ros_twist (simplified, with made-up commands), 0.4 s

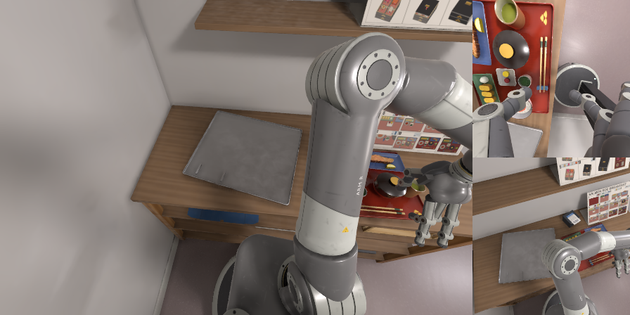R 349 -316 189, 2 0 -100, -99 -12 -2, 72, tips 0 -50 176, 30 125 157, 0 45 176, -30 124 157. Base. Camera 11 170 766, 56 11 -82, 19 -98 0

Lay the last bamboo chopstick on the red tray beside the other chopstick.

twist: {linear: {x: -0.058, y: -0.007, z: 0.083}, angular: {x: -0.01, y: 0.04, z: 0.00}}
gripper: {position: 0.070}
thumb: {thumb_x: 0.000, thumb_y: 0.000, thumb_z: 0.000}
index: {index_x: 0.000, index_y: 0.000, index_z: 0.000}
middle: {middle_x: 0.000, middle_y: 0.000, middle_z: 0.000}
ring: {ring_x: 0.000, ring_y: 0.000, ring_z: 0.000}
cmd_vel: {linear: {x: 0.000, y: 0.000}, angular: {z: 0.000}}
